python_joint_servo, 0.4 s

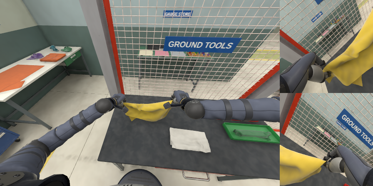R joints 98 51 -119 130 18 -70 102, 527 -171 1124, 34 1 -94, 94 1 34, 0, tips 14 49 123, 23 54 127, 3 45 124, -12 47 122, -28 49 109. L joints 26 42 -41 121 17 -66 42, 531 156 1053, 24 -6 -97, -94 22 -25, 0, tips 15 -37 125, 22 -49 125, 8 -49 126, -13 -47 122, -28 -49 110. Torso joints 864. Base. Head 5 45. Camera 131 7 1578, 70 6 -71, 9 -100 0
right.servo_j([1.710, 0.887, -2.080, 2.264, 0.306, -1.216, 1.788])
right.gripper.move(0.000)
right.move_thumb(0.014, 0.049, 0.123)
right.move_index(0.023, 0.054, 0.127)
right.move_middle(0.003, 0.045, 0.124)
right.move_ring(-0.012, 0.047, 0.122)
right.move_little(-0.028, 0.049, 0.109)
left.servo_j([0.448, 0.726, -0.720, 2.107, 0.300, -1.160, 0.729])
left.gripper.move(0.000)
left.move_thumb(0.015, -0.037, 0.125)
left.move_index(0.022, -0.049, 0.125)
left.move_middle(0.008, -0.049, 0.126)
left.move_ring(-0.013, -0.047, 0.122)
left.move_little(-0.028, -0.049, 0.110)
torso.move(0.864)
base.move(0.000, 0.000, 0.000)
head.move(0.086, 0.786)

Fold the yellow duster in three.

right.servo_j([1.729, 0.858, -2.084, 2.279, 0.337, -1.226, 1.788])
right.move_thumb(0.020, 0.079, 0.105)
right.move_index(0.019, 0.032, 0.116)
right.move_middle(0.005, 0.038, 0.120)
right.move_ring(-0.012, 0.048, 0.122)
right.move_little(-0.028, 0.050, 0.109)
left.servo_j([0.422, 0.849, -0.642, 2.215, 0.356, -1.152, 0.762])
left.move_thumb(0.019, -0.074, 0.105)
left.move_index(0.018, -0.029, 0.115)
left.move_middle(0.005, -0.038, 0.120)
left.move_little(-0.027, -0.050, 0.110)
